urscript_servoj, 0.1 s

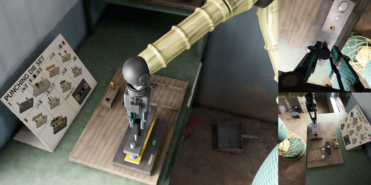R joints 150 23 47 109 -39 -70 -47, 624 -39 220, 0 0 -100, -98 -19 0, 25. Torso joints 494. Camera 354 596 1080, 27 -64 -72, -93 -37 -1
servoj([2.6151, 0.3977, 0.8188, 1.8967, -0.6892, -1.2163, -0.8156])
rq_move(199)
set_torso([0.494])

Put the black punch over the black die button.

servoj([2.6087, 0.3960, 0.8127, 1.9044, -0.6956, -1.2022, -0.8126])
rq_move(226)
